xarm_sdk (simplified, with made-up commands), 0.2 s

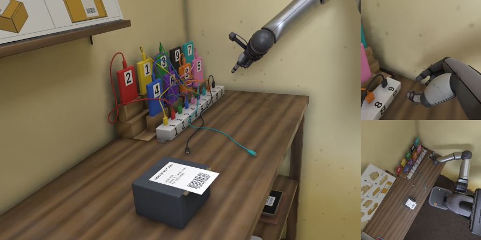R 448 -491 121, 62 -21 -76, -24 -97 7, 13, tips 13 21 104, 13 57 105, 6 37 62, -8 34 55. Base. Camera 333 708 419, 25 -89 -38, -97 -24 -8
arm.set_servo_cartesian([447.5, -491.0, 120.6, 174.7, -40.6, -10.6])
arm.set_gripper_position(135)
arm.move_thumb(12.7, 21.3, 104.3)
arm.move_index(13.1, 56.8, 105.4)
arm.move_middle(5.6, 36.6, 62.3)
arm.move_ring(-8.3, 33.9, 55.2)
base.move(0.0, 0.0, 0.0)

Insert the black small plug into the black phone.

arm.set_servo_cartesian([447.6, -491.0, 120.6, 174.8, -40.7, -10.6])
arm.set_gripper_position(376)
arm.move_thumb(12.6, 2.6, 105.9)
arm.move_index(12.5, 77.2, 106.5)
arm.move_middle(5.6, 36.7, 62.5)
arm.move_ring(-8.3, 34.1, 55.3)
